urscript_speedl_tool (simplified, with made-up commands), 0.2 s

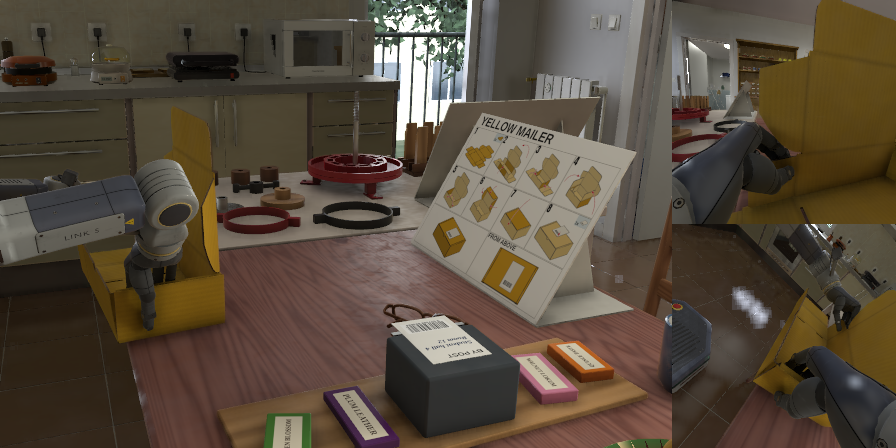R -269 440 943, 3 100 -3, -46 4 89, 19, tips 15 41 124, 21 75 125, 5 75 124, -12 74 121, -27 88 109. L -289 407 1228, 66 59 -47, -75 47 -46, 0, tips 16 -41 124, 21 -55 126, 5 -51 124, -12 -49 122, -27 -50 109. Base. Camera 1219, 0 30 96, 100 -1 0

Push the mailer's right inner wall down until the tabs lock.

right: speedl(in_tool([-0.001, -0.012, 0.006, -0.47, -0.01, -0.01]), a=5)
right: rq_move(243)
right: set_thumb([0.014, 0.000, 0.001])
right: set_index([0.001, -0.006, -0.003])
right: set_middle([0.000, 0.000, 0.000])
right: set_ring([0.000, 0.000, 0.000])
right: set_little([0.000, 0.000, 0.000])
left: speedl(in_tool([-0.009, -0.003, -0.008, 0.00, 0.00, 0.00]), a=5)
left: rq_move(255)
left: set_thumb([0.000, 0.000, 0.000])
left: set_index([0.000, 0.000, 0.000])
left: set_middle([0.000, 0.000, 0.000])
left: set_ring([0.000, 0.000, 0.000])
left: set_little([0.000, 0.000, 0.000])
set_base([0.000, 0.000, 0.00])
